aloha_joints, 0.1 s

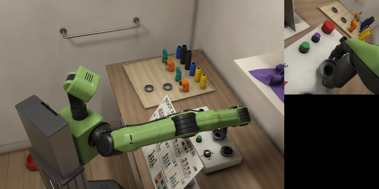R joints -40 134 64 71 80, 522 -432 98, 0 -6 -100, 37 93 -5, 51, tips 16 13 124, 24 80 126, 6 80 126, -10 43 56. Torso joints 487. Base. Camera -396 -806 1187, 54 52 -67, 68 -73 -2
[-0.693, 2.338, 1.116, 1.243, 1.389, 0.54, 0.016, 0.013, 0.124, 0.024, 0.080, 0.126, 0.006, 0.080, 0.126, -0.010, 0.043, 0.056, 0.487, 0.000, 0.000, 0.000]

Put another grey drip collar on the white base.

[-0.705, 2.333, 1.129, 1.216, 1.387, 0.38, 0.015, 0.028, 0.122, 0.024, 0.072, 0.124, 0.007, 0.073, 0.125, -0.010, 0.042, 0.056, 0.487, 0.000, 0.000, -0.001]
